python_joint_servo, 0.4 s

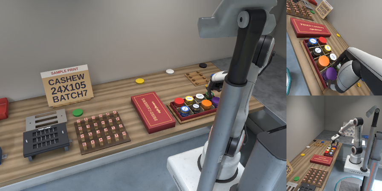R joints 51 4 124 28 65 -127, 422 -234 78, 0 -1 -100, 86 51 -1, 36, tips 21 26 176, 21 106 178, 9 62 98, -14 58 86, -30 56 78. Torso joints 443. Camera -435 537 914, 74 -29 -61, -35 -93 1
arm.servo_j([0.887, 0.065, 2.171, 0.492, 1.127, -2.218])
arm.gripper.move(0.036)
arm.move_thumb(0.021, 0.026, 0.176)
arm.move_index(0.021, 0.106, 0.178)
arm.move_middle(0.009, 0.062, 0.098)
arm.move_ring(-0.014, 0.058, 0.086)
arm.move_little(-0.030, 0.056, 0.078)
torso.move(0.443)

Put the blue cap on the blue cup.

arm.servo_j([0.852, 0.170, 1.959, 0.427, 1.196, -2.126])
arm.gripper.move(0.038)
arm.move_index(0.021, 0.107, 0.178)
arm.move_middle(0.009, 0.062, 0.104)
arm.move_ring(-0.014, 0.057, 0.091)
arm.move_little(-0.030, 0.054, 0.082)
